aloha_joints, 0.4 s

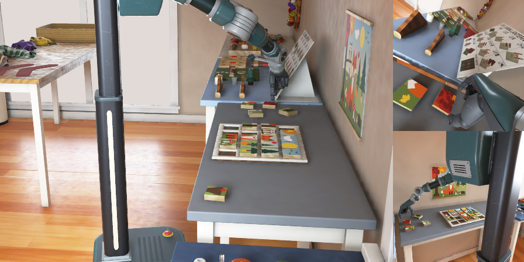R joints 62 7 -98 53 89 -29 -24, 588 124 54, 0 1 -100, 44 90 1, 42, tips 15 8 124, 15 85 125, 7 44 74, -10 40 66, -22 39 59. Torso joints 855. Base. Camera -55 -1941 589, 14 94 -31, 99 -15 0
[1.074, 0.127, -1.702, 0.920, 1.547, -0.507, -0.426, 0.43, 0.015, 0.008, 0.124, 0.015, 0.085, 0.125, 0.007, 0.044, 0.074, -0.010, 0.040, 0.066, -0.022, 0.039, 0.059, 0.855, 0.000, 0.000, 0.000]

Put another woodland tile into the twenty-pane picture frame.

[0.991, 0.055, -1.633, 0.747, 1.619, -0.504, -0.619, 0.36, 0.015, 0.013, 0.124, 0.015, 0.080, 0.125, 0.007, 0.044, 0.074, -0.010, 0.041, 0.067, -0.021, 0.039, 0.059, 0.855, 0.000, 0.000, 0.000]
